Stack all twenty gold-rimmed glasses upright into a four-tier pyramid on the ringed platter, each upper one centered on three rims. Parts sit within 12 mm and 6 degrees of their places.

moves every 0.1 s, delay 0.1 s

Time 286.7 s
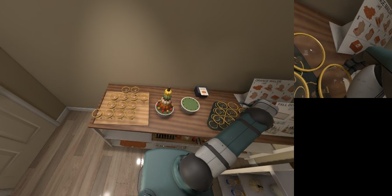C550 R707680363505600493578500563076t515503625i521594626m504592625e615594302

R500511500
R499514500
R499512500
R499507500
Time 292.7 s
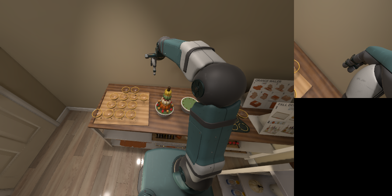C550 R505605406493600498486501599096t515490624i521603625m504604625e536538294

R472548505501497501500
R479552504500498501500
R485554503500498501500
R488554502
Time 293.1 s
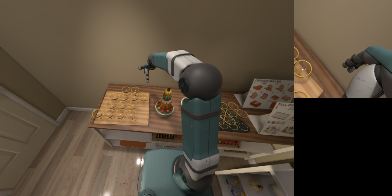C550 R495627408492600498482500598096t515490624i521603625m504604625e532543302

R491554501
R493555501500499500500
R495556501
R496555501
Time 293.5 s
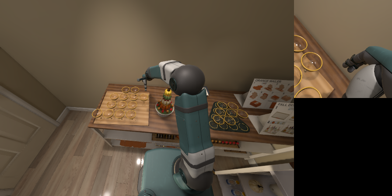C550 R492651409492600498481501598096t515490624i521603625m504604625e528551311

R498555500
R499552500
R499542500
R499530500
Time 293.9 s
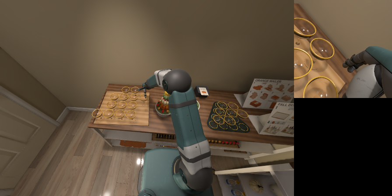C550 R491673409492600498481501598096t515490624i521603625m504604625e525561320

R500516499
hold
hold
hold
hold
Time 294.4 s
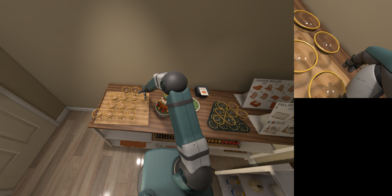C550 R491677409491600498481500598096t515490624i521603625m504604625e524563322

R500500500500500500500
R500500501
hold
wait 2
R501508500
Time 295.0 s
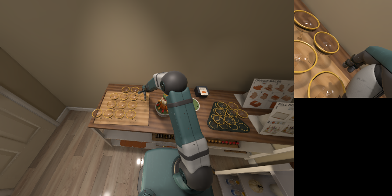C550 R491677409491600498481500598096t515490624i521603625m504604625e524563322

R501517500
R500521500
R500519500
R500510500
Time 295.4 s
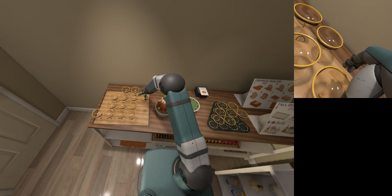C550 R491685409492600498481500598096t515490624i521603625m504604625e523568325

hold
hold
Rt500507501i500494501m500495500
hold
Ri500494500
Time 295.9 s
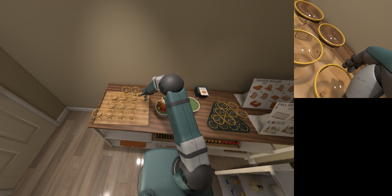C550 R491685409491600498481500598089t515495625i521599626m504600625e523568325

Rt500504500i500497500m500495500
Ri500497500m500495500
Rt500503500i500496500m500495500
Rt500503500m500495500
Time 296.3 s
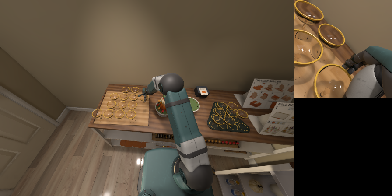C550 R491685409491600498481500598080t515500625i521594626m504595625e523568325

Rt500503500i500500499m500495500
Rt500498500i500503500m500495500
Rm500495500
R500500500t500503500i500496501m500499500
Rt500512501i500490501m500498500
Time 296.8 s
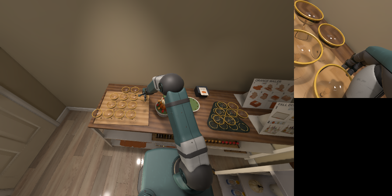C550 R491685409491600498481500598080t515498625i521596626m504589625e523568325

Rt501519500i500486500m500496499
Rt501519500i500488500m500493499
hold
Ri499488500m500493500
hold
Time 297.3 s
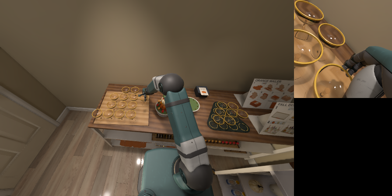C550 R491686409491600498481500598073t515502625i521592625m504589625e523568326

hold
R501485500
R502469501
R505455502500501500500
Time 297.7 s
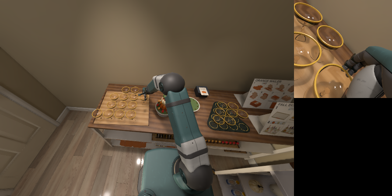C550 R491679409492600498481500598073t515502625i521591625m504589625e524565323

R510448505500502500500
R516447509500503500500
R523450512500504500500
R532458516500506500500
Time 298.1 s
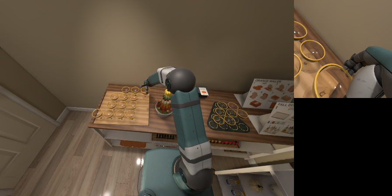C550 R498657413491600499485500599073t515502625i521591625m504589625e529555316

R539466520500508500500
R545477524500508500500
R549486525500509500500
R552493524500509500500
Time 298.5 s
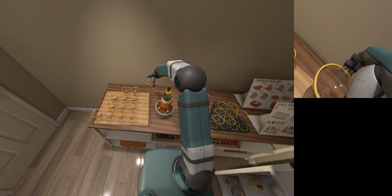C550 R516647422491600500497500600073t515502625i521591625m504589625e536554316

R554495521500509500500t499518500m501494499
R556497515500509500500
R557496509500509500500
R558496502500509500500
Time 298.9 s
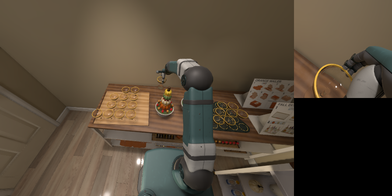C550 R539645429491600500511501599073t514502625i521591625m504589625e544556320

R559496497501509500500
R558496492501509500500
R557496488500509500500
R556496485500509500500
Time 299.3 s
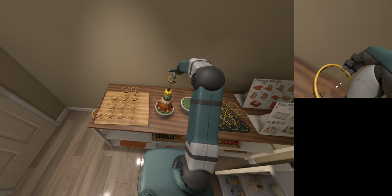C550 R563643427491600502525500597073t514502625i521591625m504589625e553555317

R555496482500509500500t502518500
R555496479500510500500
R554495476500510500500
R553496474500509500500
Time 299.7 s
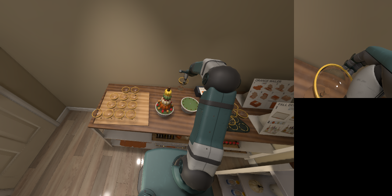C550 R586642419492600504539500592073t515502625i521591625m504589625e561552312

R552496473500509500500
R551497471500510500500
R550496470500510500500
R550496469499510500500
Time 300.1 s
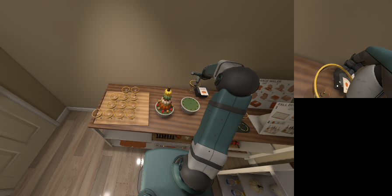C550 R608640407492600505552500585073t515502625i521591625m504589625e567549306

R549497468499510500500
R549496467500510499500
R548496466500510499500
R547497465500510500500
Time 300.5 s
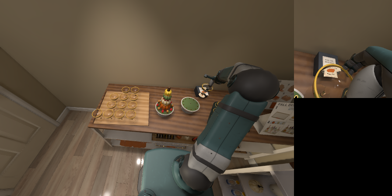C550 R628639394493600506564500576073t515502625i521591625m504589625e573547300

R547496464500510500500
R546496464500510500500
R546496463500510500500
R546497463499510500500
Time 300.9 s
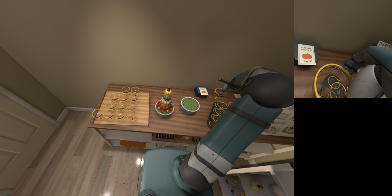C550 R648638379494600507576500565073t515502625i521591625m504589625e579546295

R546497464499510500500
R546497464500510499500
R546496463500510499500
R546496462500510500500
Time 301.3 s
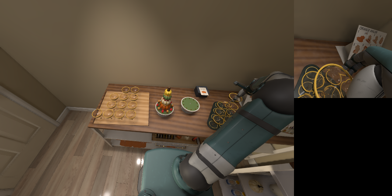C550 R668636364495600508584500554073t515502625i521591625m504589625e585548291

R545498463500509500500
R544504464500509499500
R542513466500508500500
R534528472500507500500
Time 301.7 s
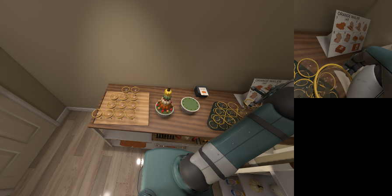C550 R686638349496600508591500541073t515502625i521591625m504589625e594552288

R525543480500505500500
R515551488
R507555493500501499500
R502556496
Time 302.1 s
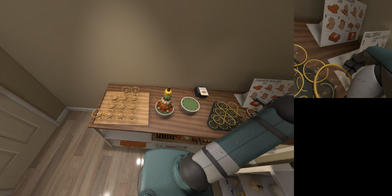C550 R694660344496600508593500537073t515502625i521591625m504589625e604562289

R500553498
R500543500
R500530500
R500515500
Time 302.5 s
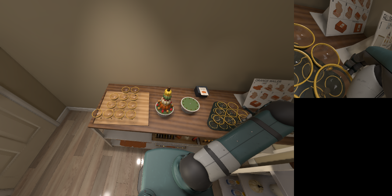C550 R694679343497600508593500537073t515502625i521591625m504589625e609571292

hold
hold
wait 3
R499499499
hold
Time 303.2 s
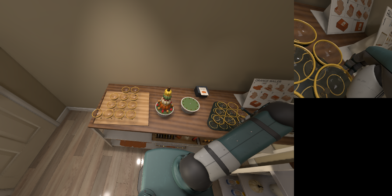C550 R694680343497600508593500537073t515502625i521591625m504589625e610572292

hold
R500500500
hold
R500501500
R500505500
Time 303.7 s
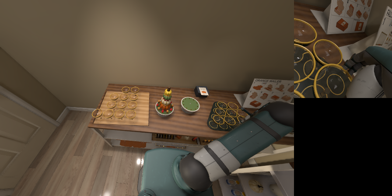C550 R694680343497600508593500537073t515502625i521591625m504589625e610572292

R501511500
R501513500
R500513499
R500507499
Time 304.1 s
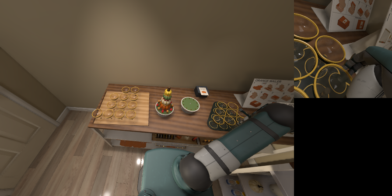C550 R694685343497600508593500537073t515502625i521591625m504589625e611575293

R500502500
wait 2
Rt500509501i500494501m500497500
Rt500499500i500499500m500499500
Rt500498500i500502500m500502500
Rt500496500i500504500m500504500
Rt500491500i500510500m500514500
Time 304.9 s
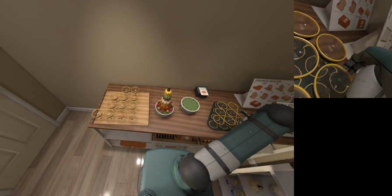C550 R694686343497600508593500537077t515500625i521593625m504590625e612576293

Rt500490499i500507500m500514500
Rt500494499i500506499m500510500
Rt500498500m500503500
Ri500502500
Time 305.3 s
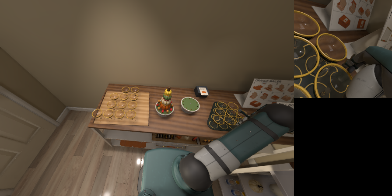C550 R694686343497600508593500537096t515490624i521602625m504604625e612576293

hold
hold
hold
hold
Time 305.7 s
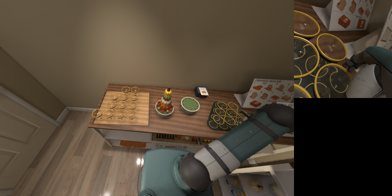C550 R694686343497600508593500537096t515491624i521603625m504604625e612576293

R500486500
R500470500
R499455500
R497447500
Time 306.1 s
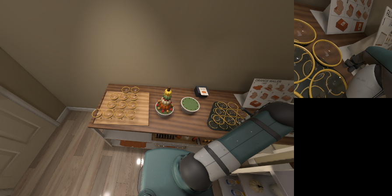C550 R694674343497600508593500537096t515491624i521603625m504604625e608569291

R496444501
R494444501499499500500
R492444502499498500500
R490444503
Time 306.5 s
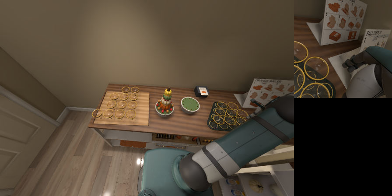C550 R692650343497600508592500538096t515491624i521603625m504604625e599557287

R487445503500498500500
R484446504499497500500
R478448505499496500500
R472452506499496500500
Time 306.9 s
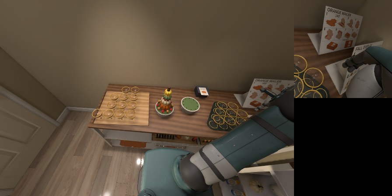C550 R685627345498600507591499542096t515491624i521603625m504604625e589547283

R464460507499494500500
R457469509499493500500
R450481510499491500500
R445490512498490499500
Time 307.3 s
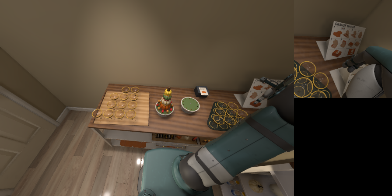C550 R667613348498600505586499551096t515491624i521603625m504604625e575538278

R444496512498489499500
R443499513498489500500
R443499513499489500500
R443499513499488499500
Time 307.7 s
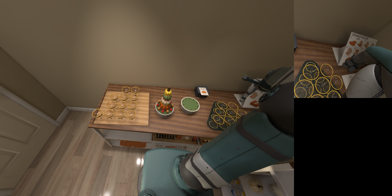C550 R643612352499600503576499564096t515491624i521603625m504604625e561532272

R443499513499487499500
R443499513498487499500
R442499513498486500500
R442499513499486499500
